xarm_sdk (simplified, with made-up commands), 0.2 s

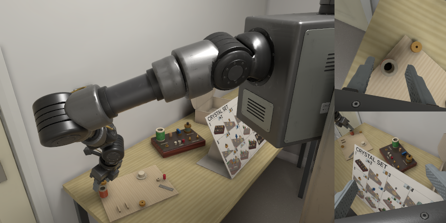R 493 -161 401, 25 80 -54, 97 -21 14, 110. L 372 577 74, 33 28 -90, 66 -75 1, 51. Base. Camera -420 532 709, 87 -25 -42, -29 -96 -3
right.set_servo_cartesian([493.4, -160.7, 400.9, 165.8, -56.1, 89.8])
right.set_gripper_position(850)
left.set_servo_cartesian([371.6, 576.9, 73.5, 179.6, -25.8, 41.5])
left.set_gripper_position(392)
base.move(0.0, 0.0, 0.0)

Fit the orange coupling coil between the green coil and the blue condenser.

right.set_servo_cartesian([493.4, -160.9, 400.9, 165.7, -56.1, 89.9])
left.set_servo_cartesian([371.8, 576.5, 72.3, 179.7, -25.8, 41.5])
